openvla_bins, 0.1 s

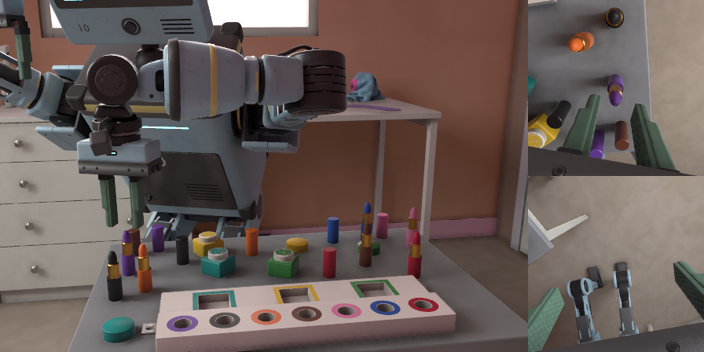R -463 -178 887, 1 97 25, -98 -5 22, 110. L -211 65 785, 1 97 24, -98 -5 22, 32. Base. Camera 346, -1 -97 -25

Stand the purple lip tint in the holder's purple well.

128 128 128 128 128 128 255 128 135 129 128 128 128 74 128 128 128
